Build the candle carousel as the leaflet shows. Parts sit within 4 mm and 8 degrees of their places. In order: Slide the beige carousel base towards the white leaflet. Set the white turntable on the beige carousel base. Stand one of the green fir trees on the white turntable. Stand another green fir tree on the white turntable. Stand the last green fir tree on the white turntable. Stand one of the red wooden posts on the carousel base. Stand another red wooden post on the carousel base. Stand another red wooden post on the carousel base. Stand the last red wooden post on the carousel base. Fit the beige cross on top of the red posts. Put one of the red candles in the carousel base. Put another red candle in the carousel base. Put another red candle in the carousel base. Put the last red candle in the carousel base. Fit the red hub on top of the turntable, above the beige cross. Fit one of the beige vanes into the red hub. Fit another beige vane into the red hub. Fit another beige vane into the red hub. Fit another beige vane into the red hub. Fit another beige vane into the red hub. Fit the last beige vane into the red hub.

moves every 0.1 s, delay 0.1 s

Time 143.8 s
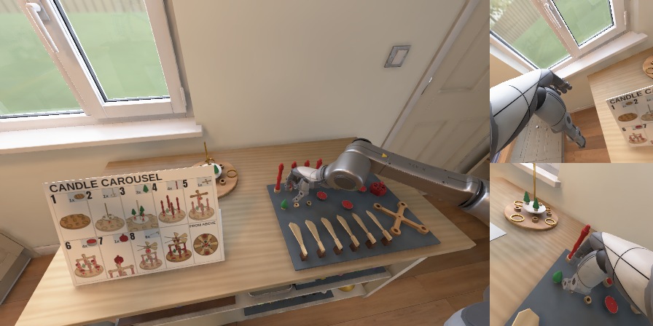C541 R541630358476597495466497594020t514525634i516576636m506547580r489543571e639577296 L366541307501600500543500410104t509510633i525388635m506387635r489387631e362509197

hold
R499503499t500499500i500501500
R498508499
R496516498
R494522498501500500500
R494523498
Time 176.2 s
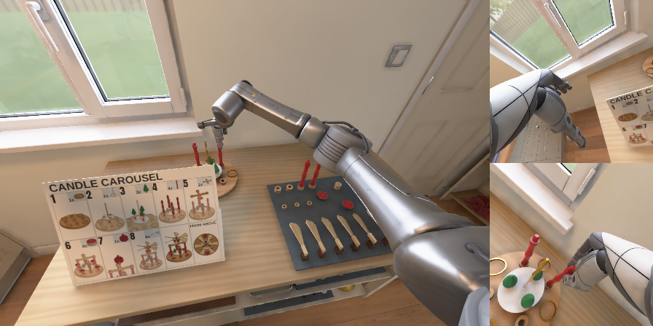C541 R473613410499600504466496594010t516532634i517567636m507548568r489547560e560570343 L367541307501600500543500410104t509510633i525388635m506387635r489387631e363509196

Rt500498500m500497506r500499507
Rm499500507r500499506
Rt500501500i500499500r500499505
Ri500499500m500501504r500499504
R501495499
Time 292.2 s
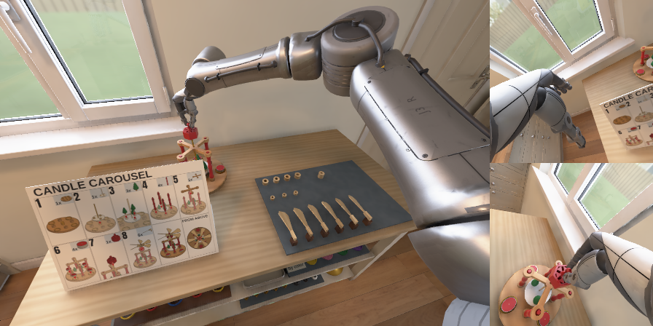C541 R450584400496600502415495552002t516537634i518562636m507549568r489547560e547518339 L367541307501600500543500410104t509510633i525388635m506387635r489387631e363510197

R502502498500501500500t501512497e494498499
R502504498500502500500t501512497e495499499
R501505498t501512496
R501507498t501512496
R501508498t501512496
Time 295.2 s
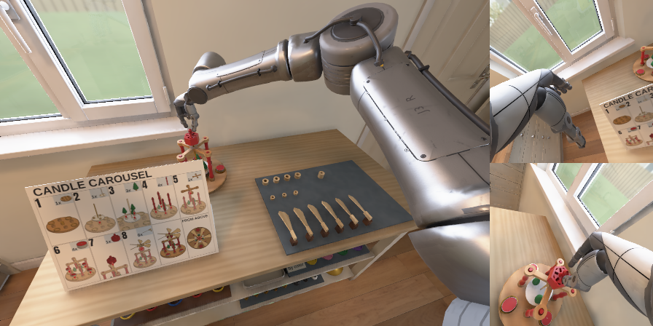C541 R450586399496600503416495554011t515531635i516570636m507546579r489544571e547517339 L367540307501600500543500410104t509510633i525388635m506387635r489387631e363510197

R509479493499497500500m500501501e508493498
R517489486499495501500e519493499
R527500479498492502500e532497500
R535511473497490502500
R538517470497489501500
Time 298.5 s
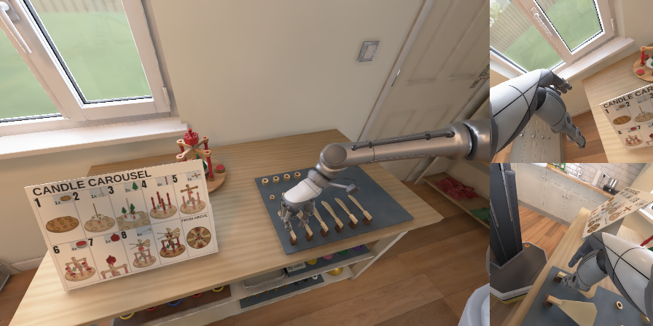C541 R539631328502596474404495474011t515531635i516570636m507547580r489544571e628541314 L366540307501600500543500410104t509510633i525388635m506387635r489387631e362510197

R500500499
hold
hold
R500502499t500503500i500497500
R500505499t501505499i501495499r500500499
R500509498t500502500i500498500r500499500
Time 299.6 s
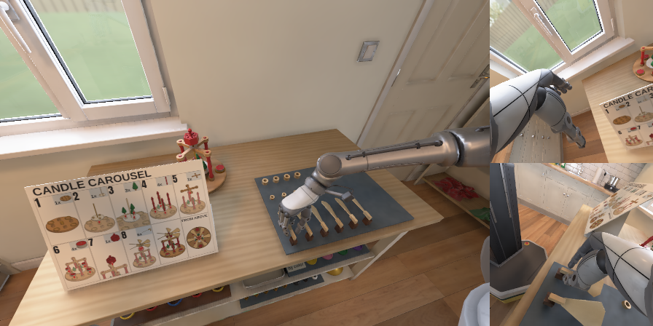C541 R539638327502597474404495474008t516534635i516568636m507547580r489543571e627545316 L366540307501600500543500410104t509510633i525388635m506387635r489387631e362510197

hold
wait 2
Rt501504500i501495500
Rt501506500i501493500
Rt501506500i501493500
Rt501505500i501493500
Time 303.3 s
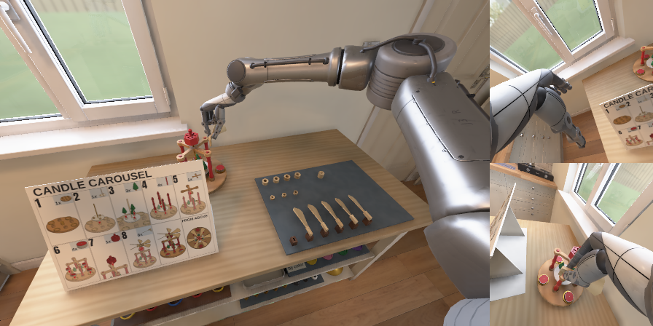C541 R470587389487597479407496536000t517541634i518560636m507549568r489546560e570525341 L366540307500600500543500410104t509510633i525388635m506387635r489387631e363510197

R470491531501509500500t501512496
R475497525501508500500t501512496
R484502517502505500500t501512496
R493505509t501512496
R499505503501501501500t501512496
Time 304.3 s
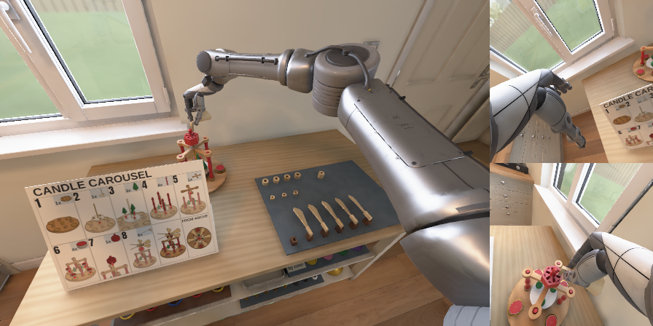C541 R453585406484597483413495550000t517541634i518560636m507549568r489546560e547529342 L367540307501600500543500410104t509510633i525388635m506387635r489387631e363510197

Rt501512496
R503499498t501512496
Rt501512496
Rt501512496
Rt501512496
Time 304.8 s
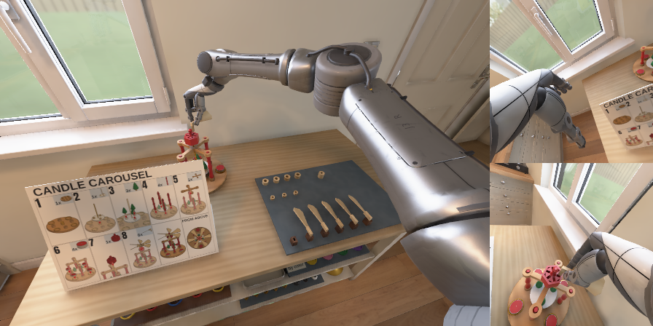C541 R454585406484597483413495550000t517541634i518560636m507549568r489546560e547529342 L367540307501600500543500410104t509510633i525388635m506387635r489387631e363510197

Rt501512496
Rt501512496
R501499499500500499500t501512496
R501500499500499499500t501512496
R500502498500499499500t501512496
R500503498499499498500t501512496
R501504499499499498500t501512496
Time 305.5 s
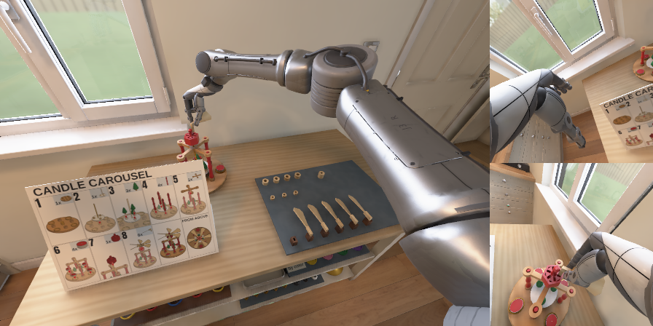C541 R453586405486597482413497549000t517541634i518560636m507549568r489546560e546530342 L367540307501600500543500410104t509510633i525388635m506387635r489387631e363510197

R501506499500499498500t501512496
R501508498t501512496
R501509498t501512496
R502509499t501512496
R502508499t501512496
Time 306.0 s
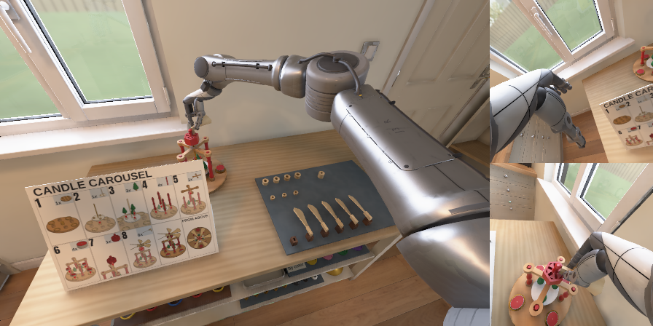C541 R453590405489598482412499548000t517541634i518560636m507549568r489546560e544532342 L367540307501600500543500410104t509510633i525388635m506387635r489387631e363510197

R501506499t501512496
R501503498t501512496
Rt501512496
Rt501512496
Rt501512496
Rt501512496
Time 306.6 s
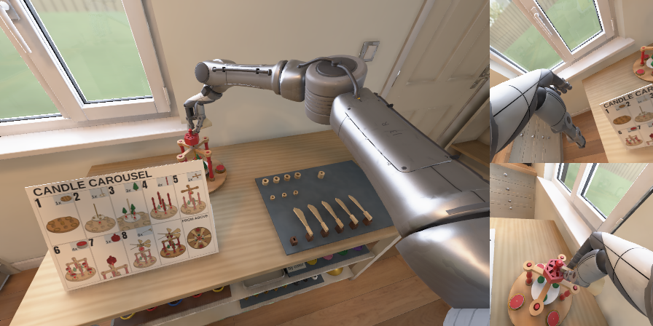C541 R453593405489598482412499548000t517541634i518560636m507549568r489546560e544534343 L367540307501600500543500410104t509510633i525388635m506387635r489387631e363510197

Rt501509497i502490497
Rt500503499i500497499
Rt500499500i499500500
hold
Rt500499500i500501500
hold
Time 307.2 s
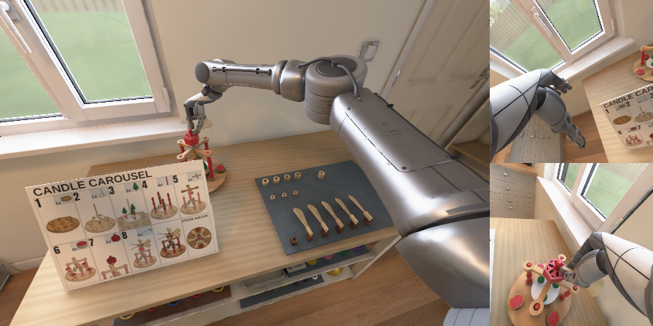C541 R453593405489598482412499548000t517539634i517561636m507549568r489546560e544534343 L367540307501600500543500410104t509510633i525388635m506387635r489387631e363510197

Rt500497500i500503500
Ri500504499
Rm500500501r500499501
Rm500498504r500498505
Rm500499504r500499506
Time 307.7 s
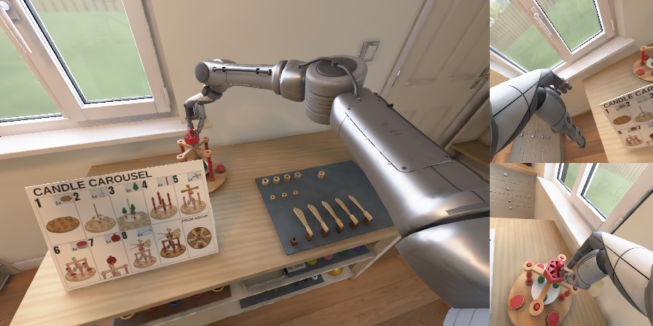C541 R453593405489598482412499548005t516536634i517564635m507549568r489546560e544534343 L367540307501600500543500410104t509510633i525388635m506387635r489387631e363510197

R502495499m500499507r500499506e494499500
R502490499m500500505r500499506e495495498
R501481498m500500503e495493498
R503475497500499500500m500500502r500499503e497492498
R509477493500498500500m500500502e506490499
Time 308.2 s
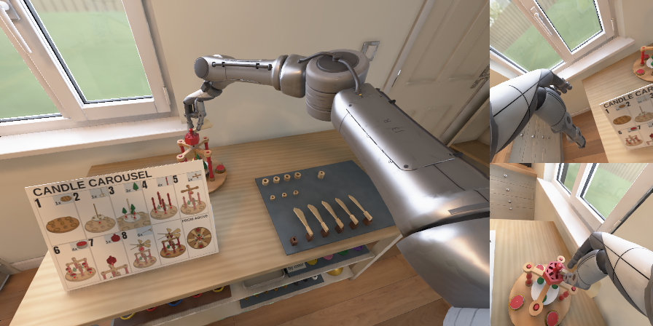C541 R453589405489598482412499548005t516536634i517566635m507547576r489544570e544531342 L367540307501600500543500410104t509510633i525388635m506387635r489387631e363510197

R516484487500496501500m500500502r500500501e518490501
R526496479499494501500m500500502e533493501
R535506473499492501500m500500502e544498501
R540514469499491501500m500500502e548501499
R542517466499490501500
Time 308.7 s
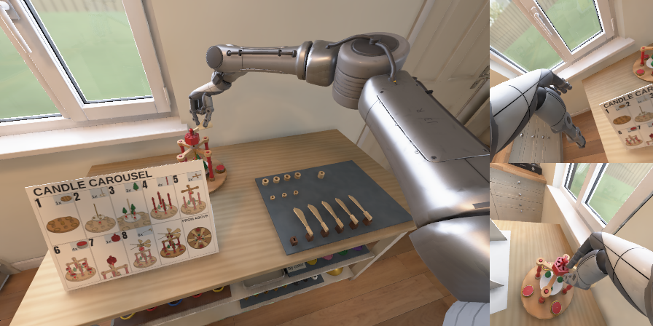C541 R464584398490598481408498540005t516536634i517566635m507547579r489543571e559525342 L367540307501600500543500410104t509510633i525388635m506387635r489387631e363510197

R542517465499490500500
R543518466499490500500
R543517466499490501500e542508491
R543518466499490501500
R542518466498490500500
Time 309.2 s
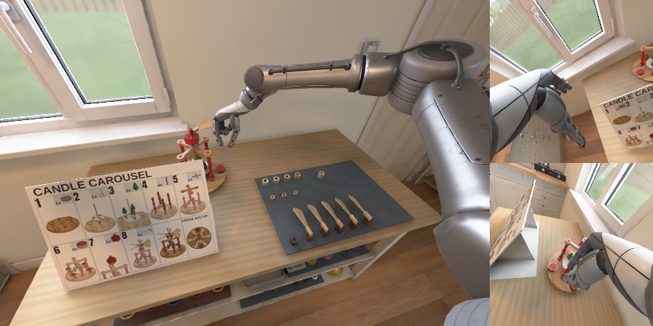C541 R486593380492597479403497523005t516536634i517566635m507547580r489543571e586527338 L366540307501600500543500410104t509510633i525388635m506387635r489387631e363510197

R542518466498490500500
R543518466499490500500e535511485
R543519466499490500500e534510483
R543519466498490500500e532510482
R542519467498491500500e530509481
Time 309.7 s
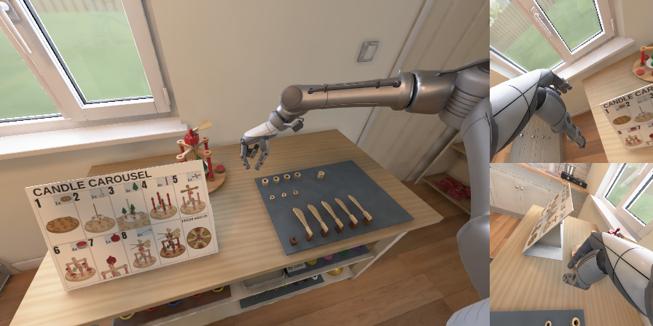C541 R509603362495597477400496506005t516536634i517566635m507547580r489543571e607532330 L366540307501600500543500410104t509510633i525388635m506387635r489387631e362510197

R542519467499491500500e530509479
R542520466499491500500e529510478
R542520466499491500500e527508477
R542521467498491500500e524505477
R541524470498491500500
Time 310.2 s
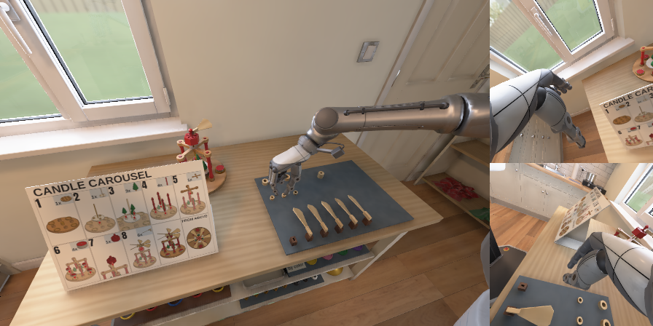C541 R532614345499597476401496489005t516536634i517566635m507547580r489543571e624536317 L366540307501600500543500410104t509510633i525388635m506387635r489387631e362510197

R539527472499492500500
R533527477499493500500
R525526483499494500500
R515520490
R508512495
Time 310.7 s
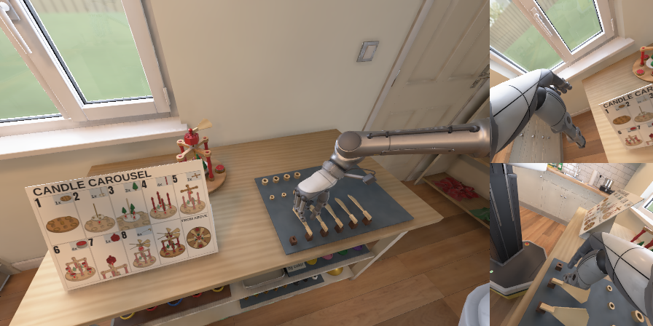C541 R549626333501597474403495477005t516536634i517566635m507547580r489543571e634540308 L366540307501600500543500410104t509510633i525388635m506387635r489387631e362510197

R503505498500499499500
hold
hold
hold
hold
R500500499
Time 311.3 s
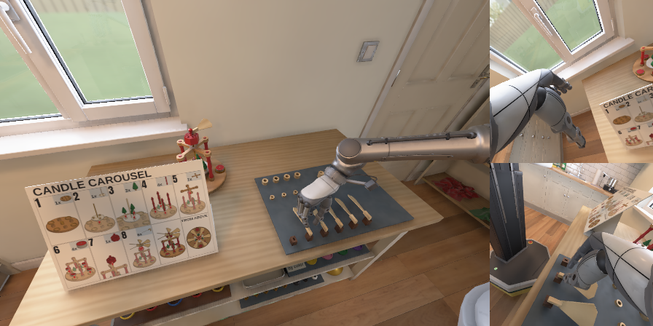C541 R553631331502596474403495474005t516536634i517566635m507547580r489543571e634541307 L366540307501600500543500410104t509510633i525388635m506387635r489387631e362510197

R499500499
hold
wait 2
R500502500t500498500i499502500
R500505500500500501500
R500509499
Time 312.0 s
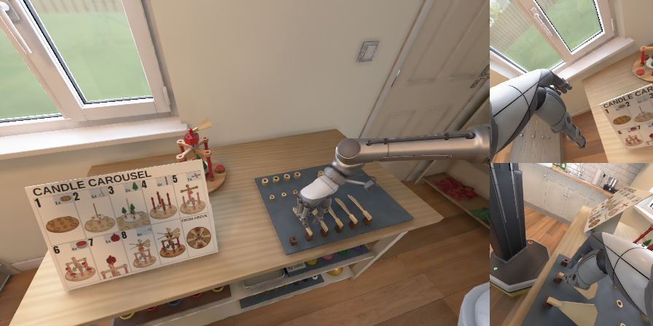C541 R552632331502596474403495474005t516535634i517566635m507547580r489543571e634542308 L366540307501600500543500410104t509510633i525388635m506387635r489387631e362510197

R500513499e496505506
R501514499
R500511500
R500507499
R501503499
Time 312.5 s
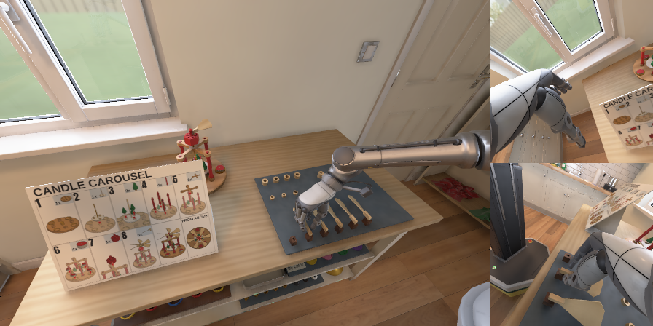C541 R552638331502596473404495474007t516534634i517567635m507547580r489543571e633545310 L366540307501600500543500410104t509510633i525388635m506387635r489387631e362510197

R501501499
hold
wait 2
Rt500504500i500498500
Rt501506500i500496500
hold
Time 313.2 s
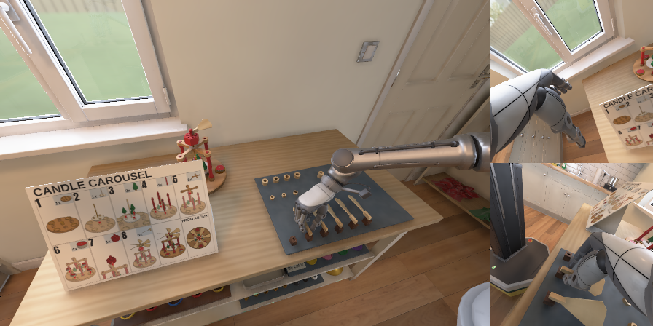C541 R552640331502596474404495474006t516535634i517567635m507547580r489543571e633545310 L366540307501600500543500410104t509510633i525388635m506387635r489387631e362510197

Rt501505500i501496500
Rt501504500i501496500
Rt500501500i500496500
Rt500503499i500498499
Rt501508497i501494497m500500498r500500498
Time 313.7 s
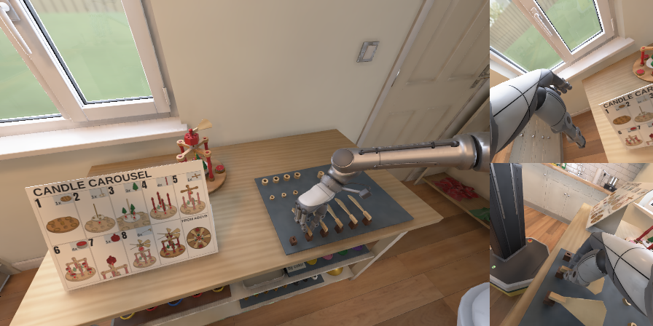C541 R552639331502596474404495474000t517540635i517562636m507547580r489543571e632545310 L366540307501600500543500410104t509510633i525388635m506387635r489387631e362510197

Rt501513496i502490496m500500496r500500497
Rt501513495i502489496r500500497
R500497499t501512496m500500497r500500497
R500493499t501512496m500500497r500500497
R500487499t501512496m500500497r500500497
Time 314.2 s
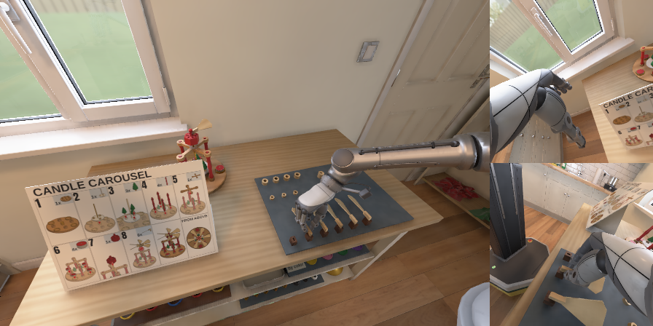C541 R552639331502596474404495474000t517542634i518561635m507547576r489543568e633545310 L366540307501600500543500410104t509510633i525388635m506387635r489387631e362510197

R500479499t501512496m500500497r500501497
R498473501500501500500t501512496m500500497r500501497
R494469504500503500500t501512496i502489496m500500497r500501497
R487468509500507500500t501511496m500500497r500501497
R479468516500512500500t501511496m500500497e494484504
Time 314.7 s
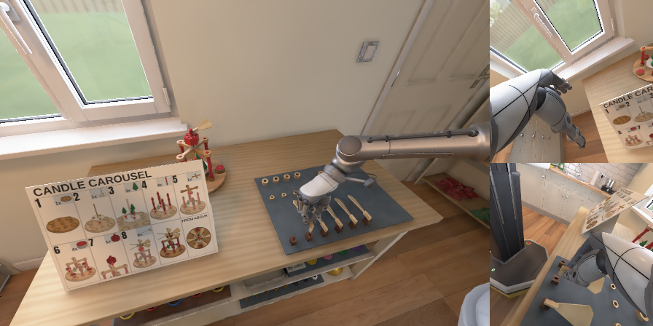C541 R551629332501597474403495475000t517542634i518561635m507547572r489544563e634540307 L366540307501600500543500410104t509510633i525388635m506387635r489387631e362510197

R472469520499516500500t501511496m500501497r500501499
R466472523500518501500t501511496r500501499
R463475525501520501500t501511496
R462476525501521501500t501511496
R461477525500521501500t501511496
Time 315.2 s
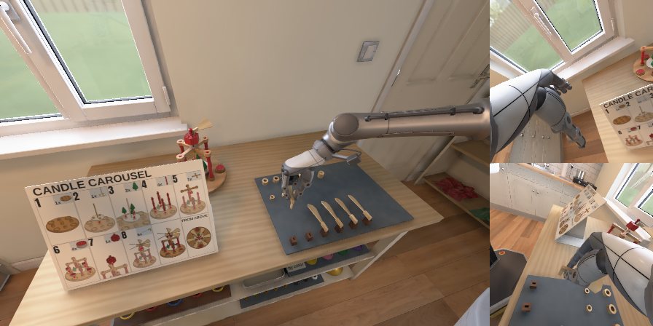C541 R534611344494597475400495506000t517542634i518561635m507548568r489546560e629532311 L366540307501600500543500410104t509510633i525388635m506387635r489387631e362510197

R460478526501521500500t501511496e476481519
R461481528501522500500e473477519
R461482529501523500500
R461483529501523501500
R460483529502523501500
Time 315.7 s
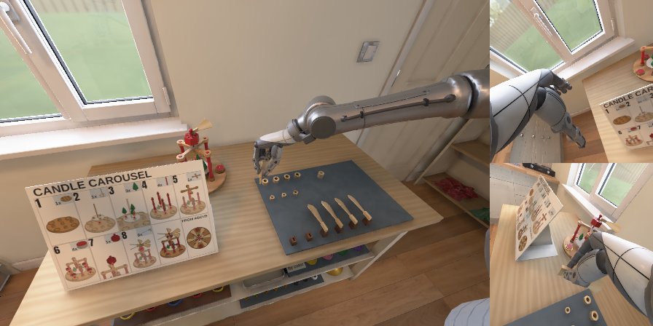C541 R512601359485596479411496545000t517542634i518561635m507548568r489546560e616522321 L366540307500600500543500410104t509510633i525388635m506387635r489387631e362510197

R461484529502523500500
R461485530502523500500
R461485530502524501500
R461485531501524501500
R461485530501524500500
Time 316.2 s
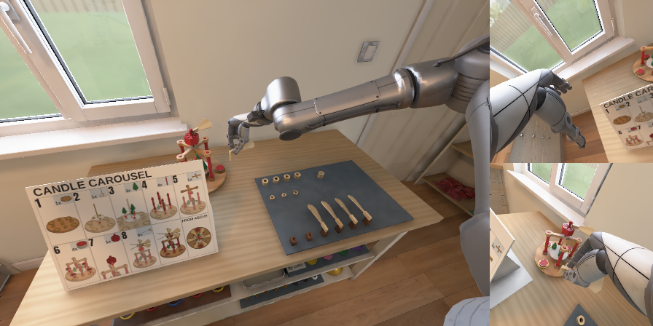C541 R490592375478597488438495578000t517542634i518561635m507548568r489546560e599523332 L366540307500600500543500410104t509510633i525388635m506387635r489387631e362510197

R460485530502523500500
R461485530502523500500e445500516
R461485530501524500500e441496512
R465489526501522500500e443497508
R471496521501518499500
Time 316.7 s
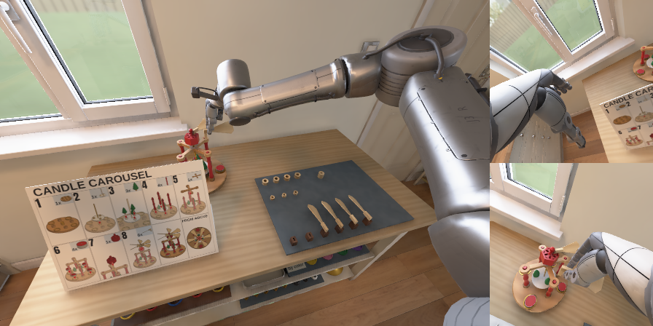C541 R468584392475597498477496597000t517542634i518561635m507548568r489546560e571523340 L366540307500600500543500410104t509510633i525388635m506387635r489387631e363510197

R481502515501512499500
R490505508502507500500
R498505502
R501502500501501500500
hold
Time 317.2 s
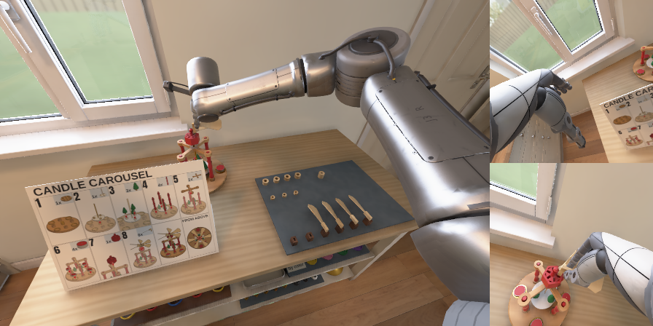C541 R458584399476597504497495600000t517542634i518561635m507548568r489546560e556524342 L367540307501600500543500410104t509510633i525388635m506387635r489387631e363510197

hold
hold
R501500499500501500500
R502501499
R502503500499502500500
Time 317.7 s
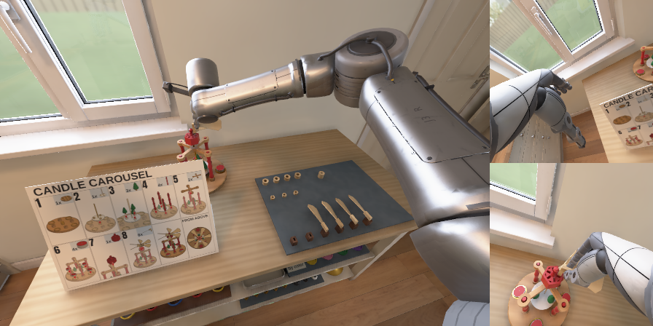C541 R458585400476597505498495600000t517542634i518561635m507548568r489546560e556524342 L367540307501600500543500410104t509510633i525388635m506387635r489387631e363510197

R502504500498504500500
R501505499498504500500
R501506499499503501500
R502508499499502501500
R502510499
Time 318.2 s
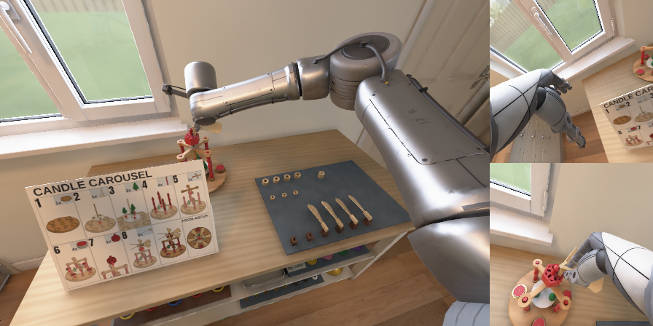C541 R458588400476597503503497600000t517542634i518561635m507548568r489546560e554526342 L367540307501600500543500410104t509510633i525388635m506387635r489387631e363510197

R501510499
R501509499
R501506499
R501503499501499500500
R500500500502493500500
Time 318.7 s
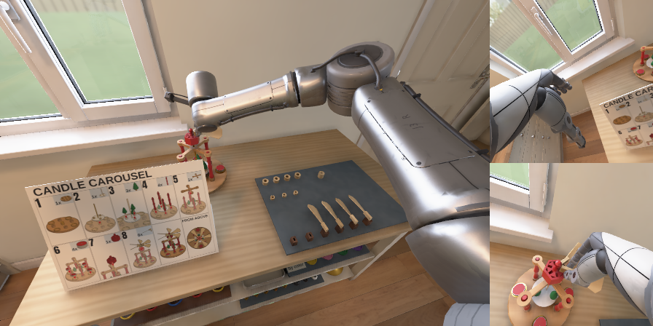C541 R458593400475597503504498600000t517542634i518561635m507548568r489546560e554529343 L367540307501600500543500410104t509510633i525388635m506387635r489387631e363510197

R500498502502486499500e506500500
R500498504503481499500
R500498505503477500500
R499499505501474501500
R499499506500472501500e504501500
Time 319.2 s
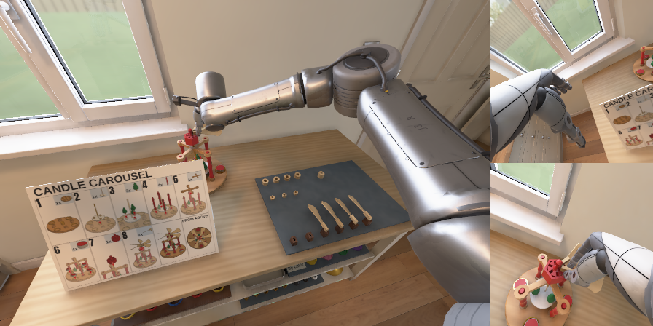C541 R457593401476597500476494597000t517542634i518561635m507548568r489546560e558530343 L367540307501600500543500410104t509510633i525388635m506387635r489387631e363510197

R498498507500472501500
R497498507500472501500
R497498506501474500500
R497498505501476500500
R497500503500478500500
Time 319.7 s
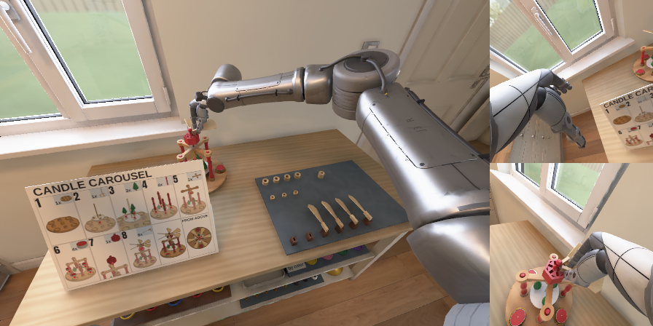C541 R455593405479597488431494573000t517542634i518561635m507548568r489546560e557532344 L367540307501600500543500410104t509510633i525388635m506387635r489387631e363510197

R497501501500482501500
R499500499500490500500
hold
hold
hold
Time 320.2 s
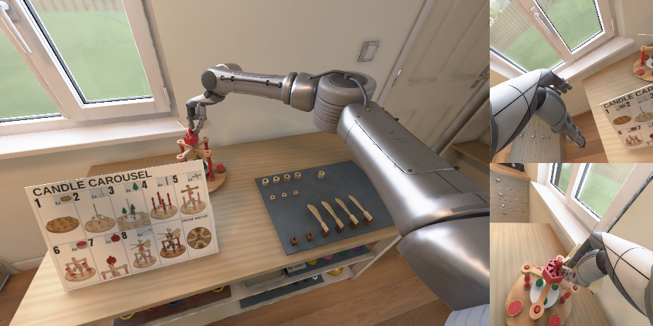C541 R453593406482597483415494553000t517542634i518561635m507548568r489546560e551540344 L367540307501600500543500410104t509510633i525388635m506387635r489387631e363510197

hold
R502499499
R502499499
hold
hold
hold
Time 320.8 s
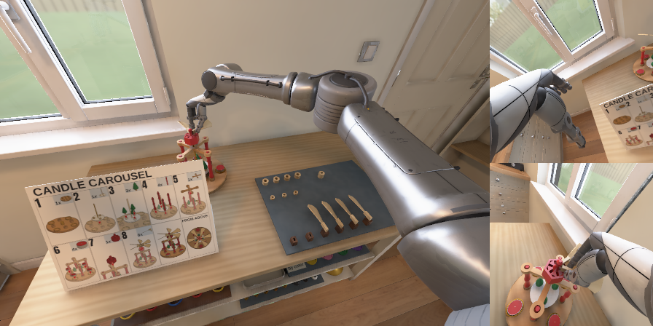C541 R454593406483597483415494553000t517542634i518561635m507548568r489546560e551540344 L367540307501600500543500410104t509510633i525388635m506387635r489387631e363510197

Rt501505498i500494498
Rt500501500i500499500
Rt500499500i500501500
hold
Rt500499500i500501500
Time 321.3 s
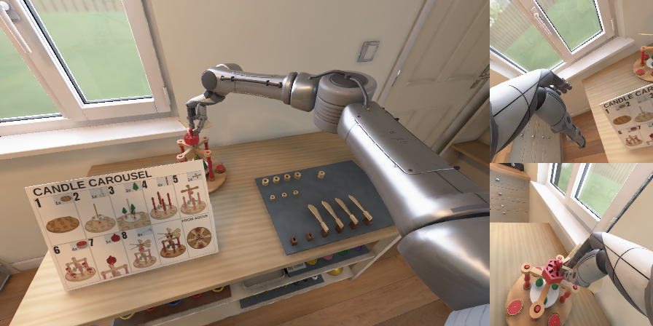C541 R454593406483597483415494553000t517540634i518563635m507548568r489546560e551540344 L367540307501600500543500410104t509510633i525388635m506387635r489387631e363510197

Ri500501500
R502497499t500499500i500501500
R502493499
R502486498
R501478498t500498500m500499505r500498505
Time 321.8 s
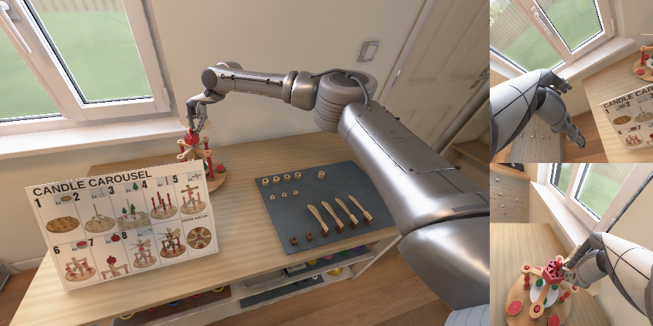C541 R454592406483597483415494553001t517539634i518564635m507548568r489546560e551540344 L367540307501600500543500410104t509510633i525388635m506387635r489387631e363510197

R505475496500499501500t499497500i499501500r500497507
R511479492500497501500m500499508r500497507e509489499
R521488486500495500500r500500506
R531499480500493500500m499501504
R539509474500491500500m499500502
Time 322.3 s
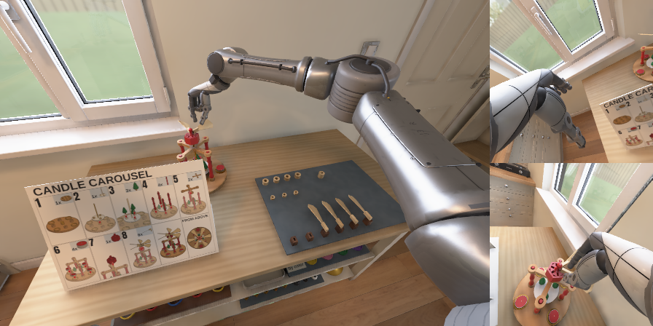C541 R460582402483597483413493548004t516536634i517565635m507547576r489543569e558534344 L367540307501600500543500410104t509510633i525388635m506387635r489387631e363510197

R544514471499490500500m500500502r500500501
R545515470499490500500m500500502e546509493
R544516470499490500500m500500502e543508491
R544517470498490499500e539510490
R544516470498490499500m500500501e538511488
